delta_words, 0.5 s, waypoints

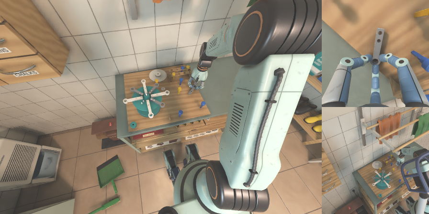R 230 561 486, 0 100 1, -55 -1 84, 20, tips 0 -17 146, 15 9 146, -16 9 146. Base. Camera 596, 0 87 50, 100 0 0

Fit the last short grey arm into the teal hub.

R left 70 up 70 near 50 ccw 36 close 15t500509496i488493494m512492494 B500500500
